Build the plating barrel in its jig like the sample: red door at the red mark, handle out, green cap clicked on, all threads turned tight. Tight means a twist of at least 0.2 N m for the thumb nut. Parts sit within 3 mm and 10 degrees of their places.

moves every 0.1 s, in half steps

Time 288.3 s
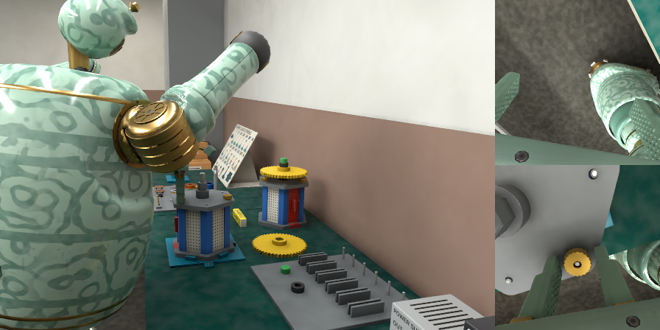C511 R457577511499600500522500402034e503481475 L372542566500600500584500446110e310508536

R500500500500396500500
R503500499500388500500
R501500498500388500500
R498500499500386500500
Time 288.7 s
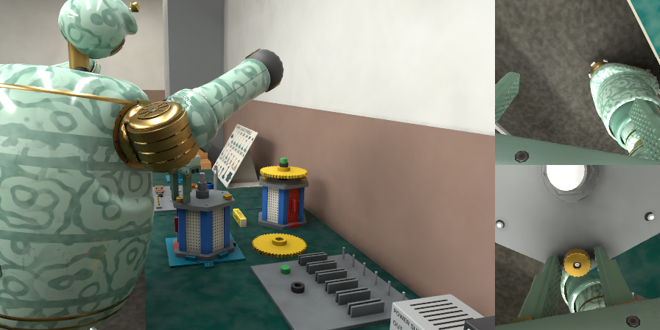C511 R457577511500600500588500452034e511490476 L372541566500600500584500446110e310508536

R500500500500386500500
R501500498500388500500
R500500500500388500500
R500500500501386498500
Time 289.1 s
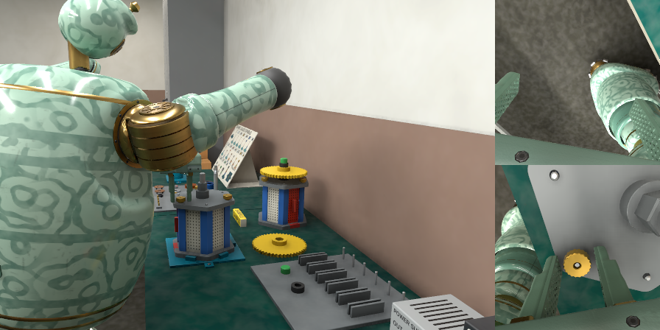C511 R458577512500600501593500535034e516500476 L372541566500600500584500446110e310508536

R498500499501386498500
R499500497500388500500
R501500498500388500500
R500500500500386500500
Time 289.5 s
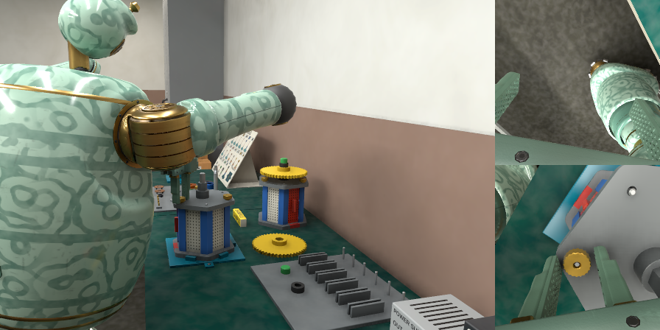C511 R458578511500600501534499594034e519509476 L372541566500600500584500446110e310508536

R498500499500386500500e507548500
R498500499501388498500
R501500498501386498500
R501500498500386500500
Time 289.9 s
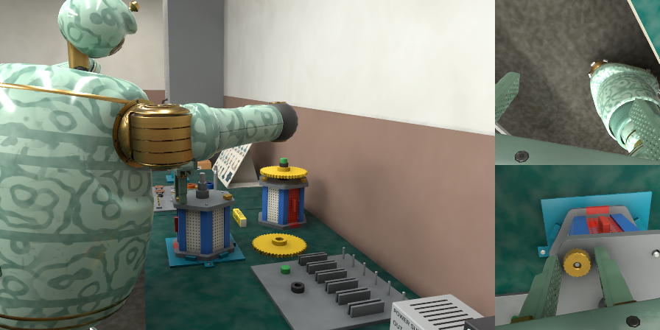C511 R458578511500600501450499587034e520519476 L372542566500600500584500446110e310508536

R498500499500388500500e501546498
R498500499500388500500
R498500499500386500500
R500500500500386500500
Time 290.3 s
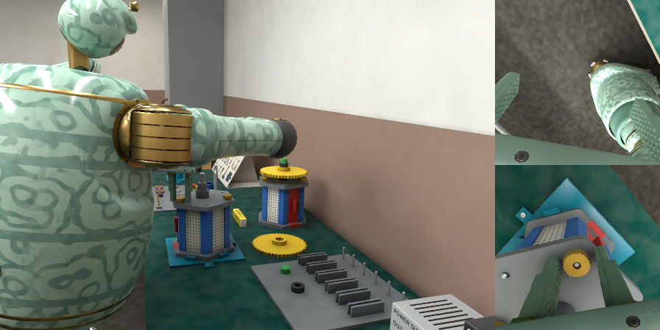C511 R458578511499600500402499518034e520528475 L372541566500600500584500446110e310508536

R501500498500388500500e494546499
R501500498502388501500
R498500499502386501500
R498498499501388498500
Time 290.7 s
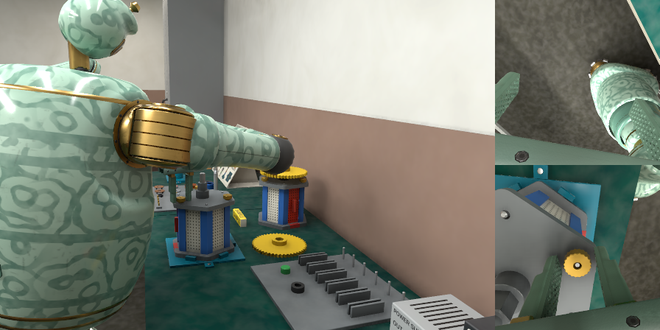C511 R458578511499600500422499437034e519538475 L372541566500600500584500446110e310508536

R499498497501398498500e487536499
R499500497500418500500
R500500500500448500466
R500500500500478500500
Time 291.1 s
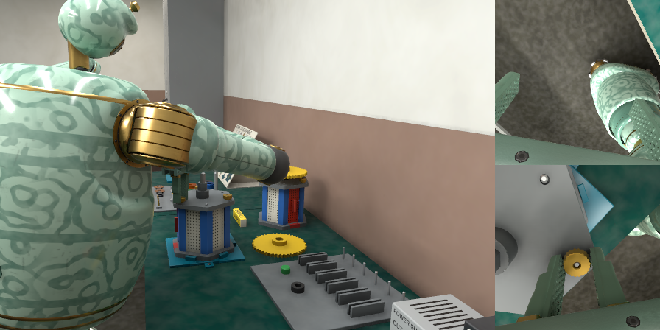C511 R458578511499600499465499406025e516544475 L372542566500600500584500446110e310508536

hold
hold
R500500500500528500500
R500500500500574500500
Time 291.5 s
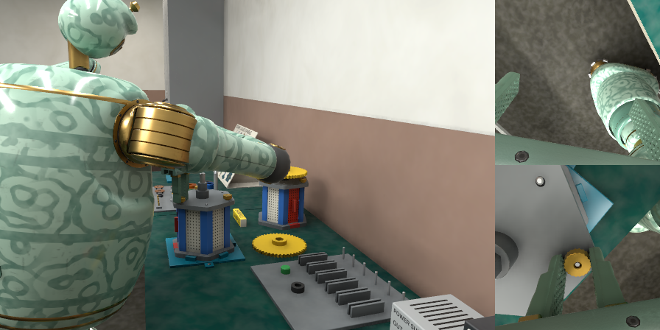C511 R458578511499600499451499413025e517543475 L372541566500600500584500446110e310508536

R500500500500606500500e512464503
R500500500500616500500
R500500500500616500500
R500500500498616499500e508458503
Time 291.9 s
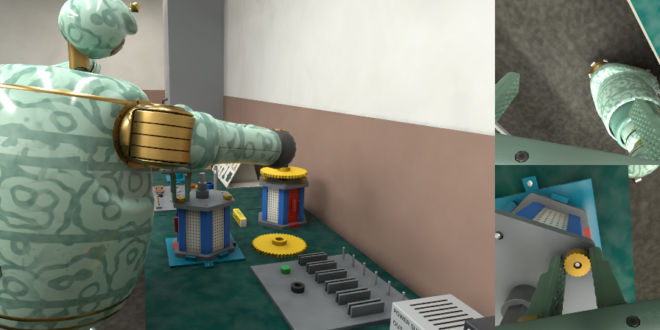C511 R458578511499600501402499482025e520534475 L372541566500600500584500446110e310508536

R500500500498616499500
R500500500500618500500
R498498499500618500500e503458502
R499498497500616500500
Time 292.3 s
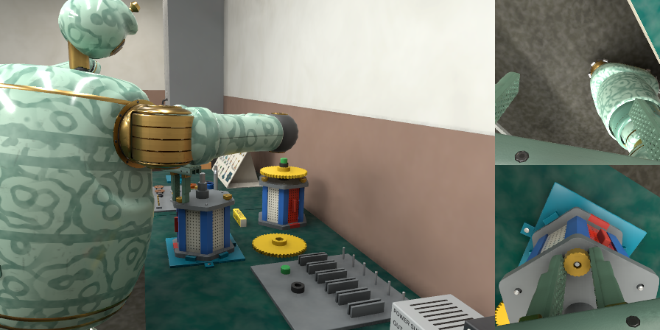C511 R458578511500600501424499565025e521525475 L372542566500600500584500446110e310508536

R498498499500618500500
R498498499500618500500
R500498500500618500500
R500498500500618500500e494460501
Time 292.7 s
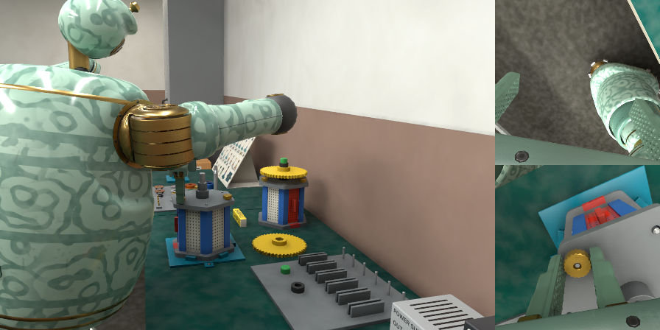C511 R458578511501600501502499600026e520514476 L372542566500600500584500446110e310508536

R500496500502618501500
R500496500502618501500
R500498500500618500500
R500498500500618500500
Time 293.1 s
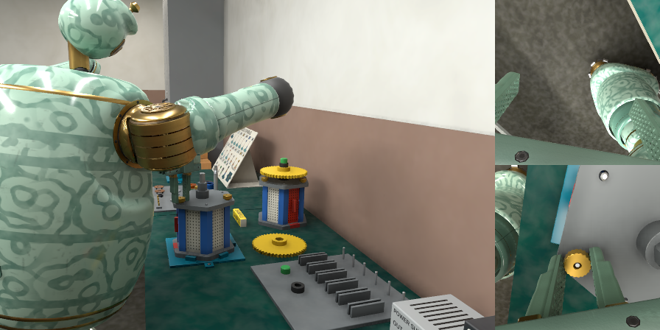C511 R458578511500600500580500561026e517505476 L372541566500600500584500446110e310508536

R500498500502616501500
R500498500502618501500
R501498498500606500500e485464498
R501498498500588500500
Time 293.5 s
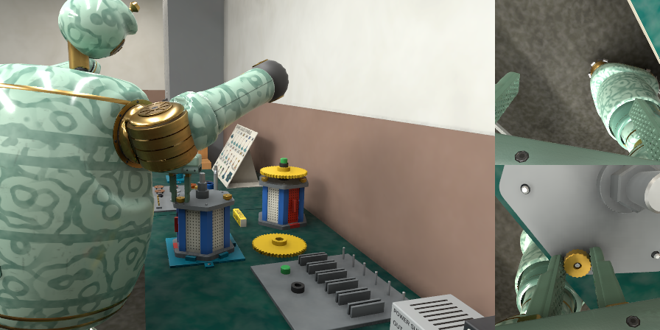C511 R458578511499600500599501483026e514496476 L372541566500600500584500446110e310508536

R500498500501574498500
R500498500501570498500
R500498500500570500500
R501498498499568502500
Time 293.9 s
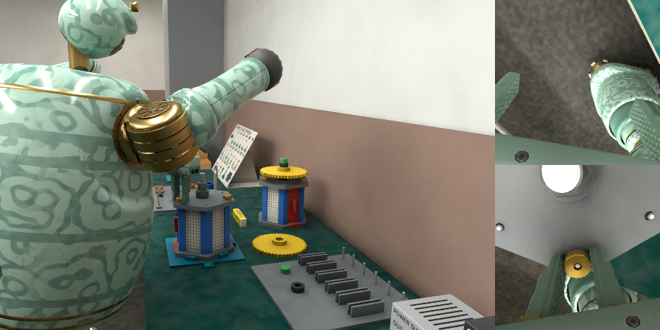C511 R457578512500600500580501441026e510490476 L372542566500600500584500446110e310508536

R499498497500554500500
hold
R500498500500506500500
hold
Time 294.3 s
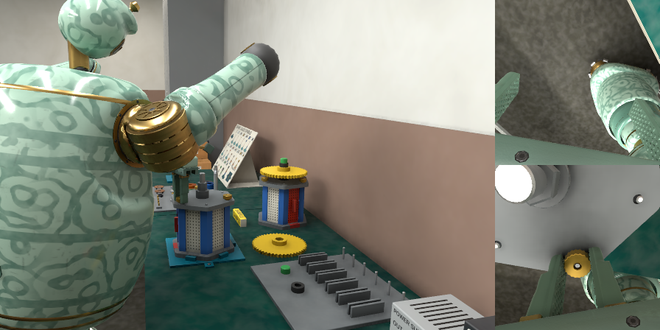C511 R457577512499600500564501423025e509487475 L372542566500600500584500446110e310508536

hold
R500498500500520500500
R500498500500542500500
R499498497500550500500
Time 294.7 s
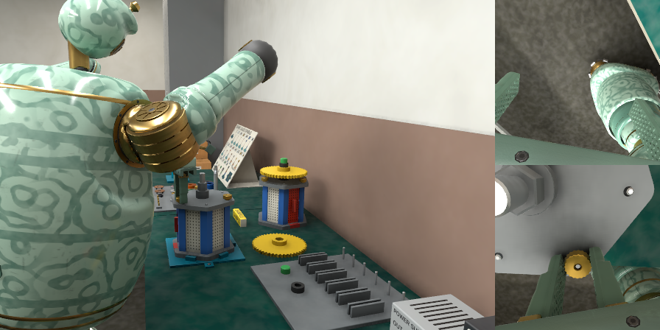C511 R457577512499600500548501412026e508485475 L372541566500600500584500446110e310508536

R498498499500550500500
R500498500500550500500
R500498500500546500500
R500498500500528500500
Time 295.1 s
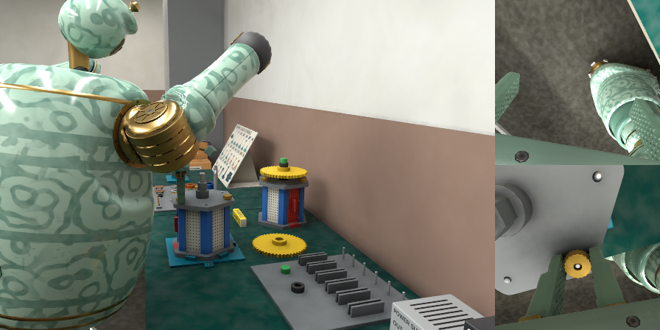C511 R457577512499600500515501401025e504481475 L372541566500600500584500446110e310508536

hold
hold
R500498500500502500511
hold
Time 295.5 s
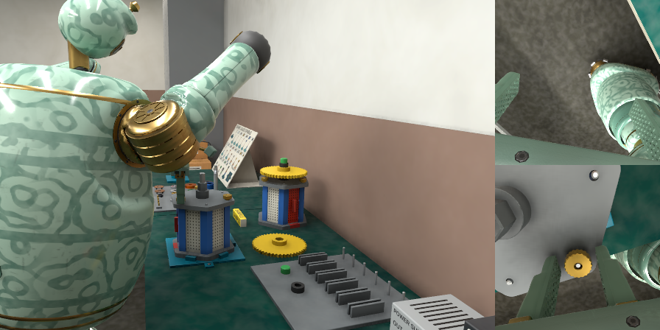C511 R457577512498600500513501401036e504481475 L372541566500600500584500446110e310508536

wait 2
R499498497
R499490497
R500476500
R500456500
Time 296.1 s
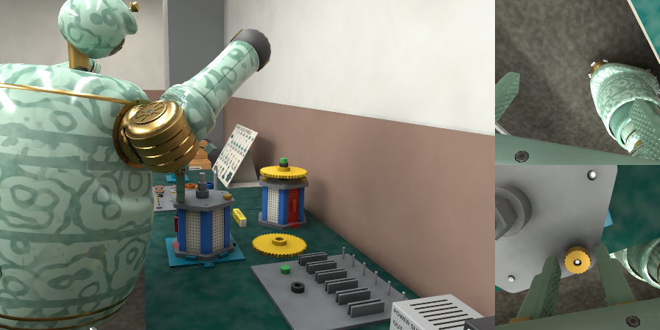C511 R457575512498600500513501401036e504479474 L372542566500600500584500446110e310508536

R501440498500498500500
R513430501
R528430508500496500528
R552444515500494500500
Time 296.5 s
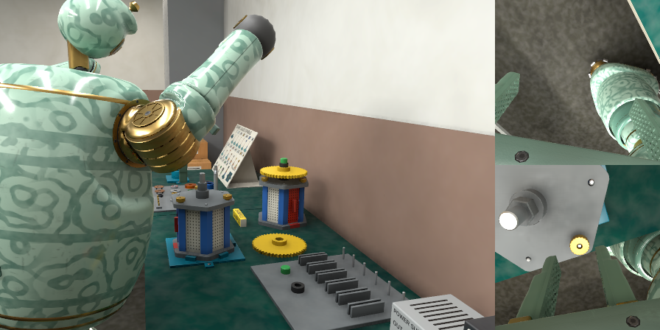C511 R460560512498600501515501401050e506473467 L372541566500600500584500446110e310508536

R575462523500492500500
R598484532500490500500
R613502537500488500500
R615520538499488497500
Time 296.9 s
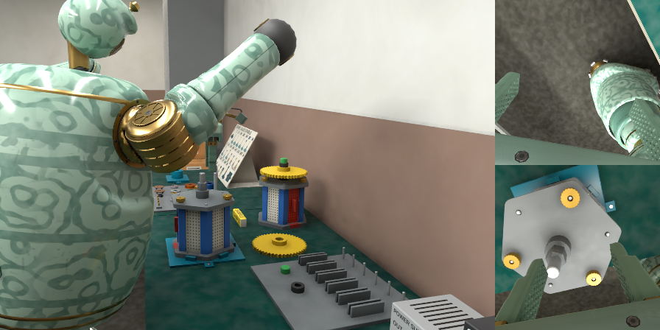C511 R481556519498600501523501403064e518478460 L372542566500600500584500446110e310508536

R612536536499488497500
R606554535501488498500
R600570531503490499500
R596582531501490498500
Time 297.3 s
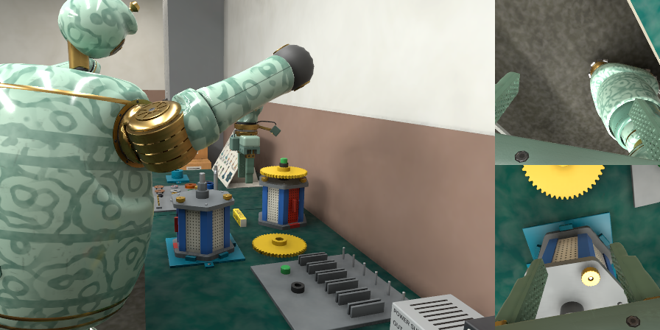C511 R505567526498600500531501405064e526491460 L372541566500600500584500446110e310508536

R592588531502490497500
R584590528502490497500
R574590525504492498500
R556588520503494499500
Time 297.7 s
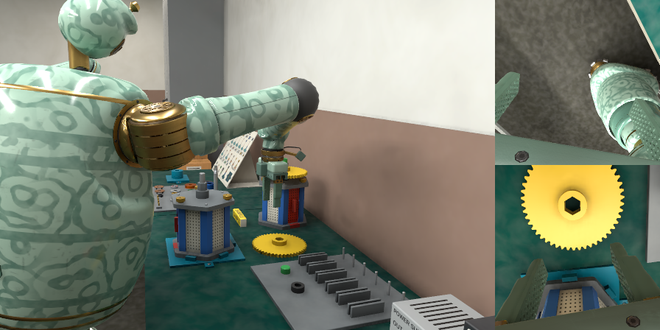C511 R524587531499600500537501407064e530508464 L372541566500600500584500446110e310508536

R537584513501496498500
R517574506
R505560503
R499542502
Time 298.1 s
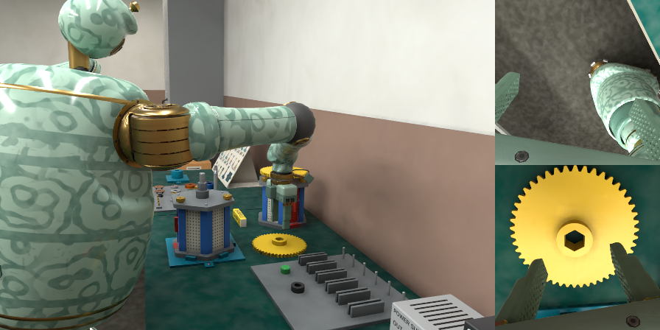C511 R530603533500600500539500408064e529520467 L372541566500600500584500446110e310508536

R497524501
R499510502
hold
hold
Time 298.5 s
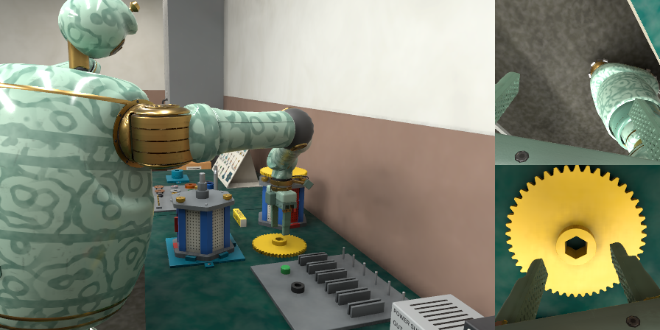C511 R530607533500600500539500408064e528522467 L372541566500600500584500446110e310508536

hold
R498510499
R500524500
R499532502
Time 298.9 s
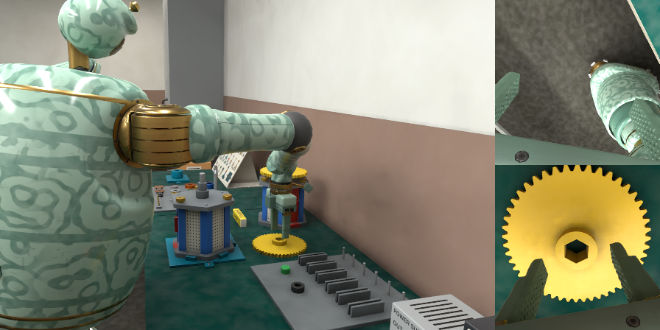C511 R530609533500600500539500408064e528524468 L372541566500600500584500446110e310508536

R499534502
R500532500
R499526497
R500514500
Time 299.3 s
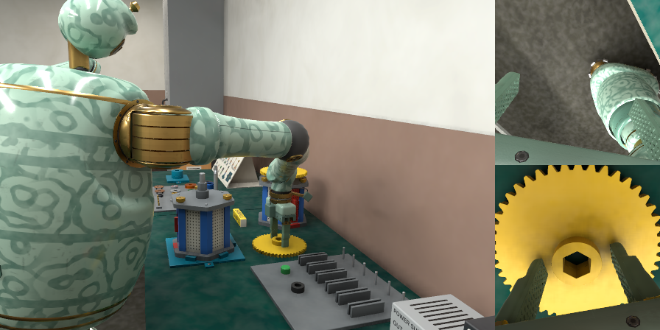C511 R530617533500600500539500408064e526529469 L372541566500600500584500446110e310508536

R500504500
hold
R501498498500498500460
R500498500500498500460
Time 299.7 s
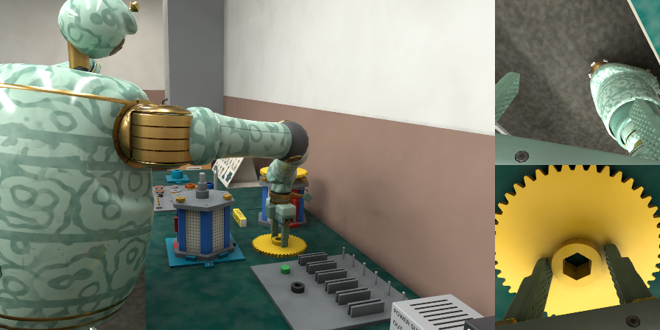C511 R530617533500600500539500408044e526529469 L372541566500600500584500446110e310508536

R500498500502500501460
R498498499500500500490
R498500499500500500490
R500500500500500500490
hold
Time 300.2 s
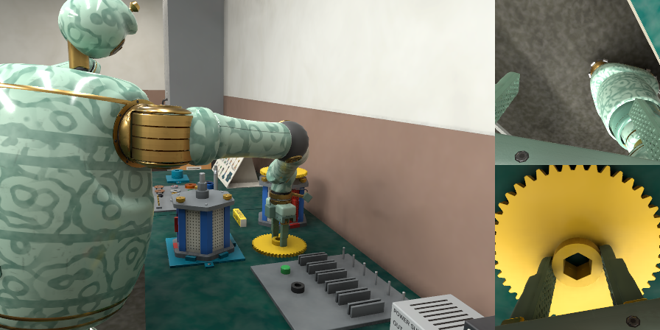C511 R529617533500600500539500408044e526529469 L372541566500600500584500446110e310508536

hold
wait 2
R501490498
R501476498e504480500
R500456500e508464495
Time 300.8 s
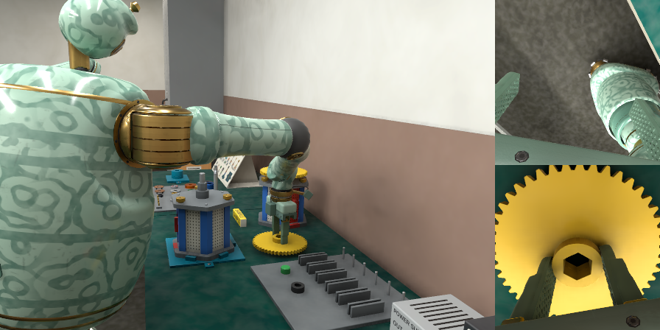C511 R530614533500600500540500408044e526527469 L372542566500600500584500446110e310508536

R498436499
R498420499500500500500
R498408499
R498404499
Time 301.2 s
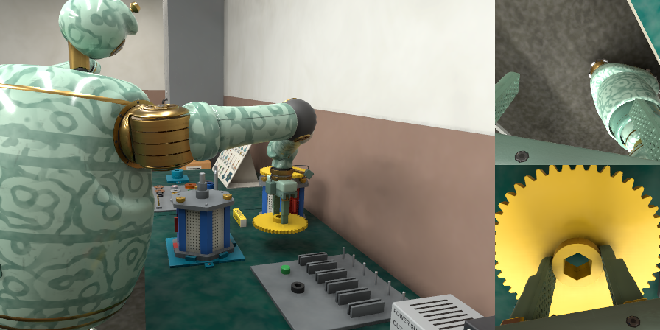C511 R529596533500600501539501408044e529517466 L372541566500600500584500446110e310508536

R498404499
R494404499
R487406499e495444490
R470410496500498500500e492442490
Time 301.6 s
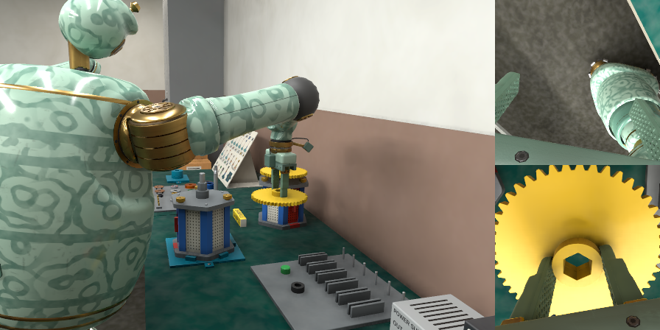C511 R527576533500600501540501408044e529505463 L372541566500600500584500446110e310508536

R450416490500496500500e490442489
R428422486500496500500
R411428485497494501500
R396436483497492501500
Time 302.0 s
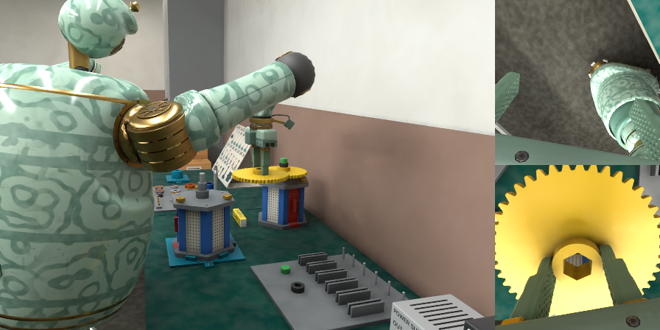C511 R510560531500600501543501410044e526493461 L372542566500600500584500446110e310508536

R387446482500494500500
R382460479500494500500
R380472478499492502500
R381484480499492502500
